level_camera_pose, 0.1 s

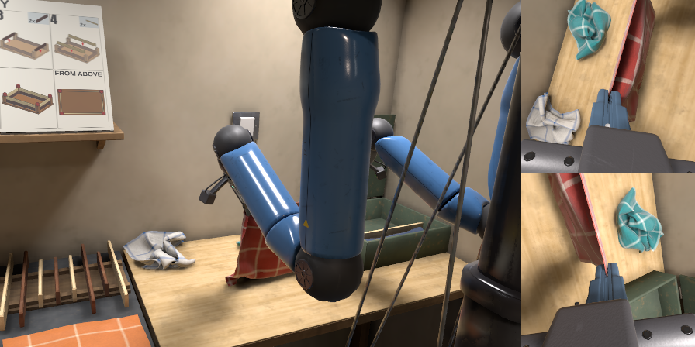R 179 351 1063, -42 85 32, -34 -47 81, 2. L -5 344 963, 17 78 60, 49 46 -74, 3. Base. Camera 549, 1 26 97, 100 -5 0
R545588516458585532466453581002 L499586491517578560549546426003 B500500500

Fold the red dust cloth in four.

R547593511458586530464454582000 L501591486518579559550544425002
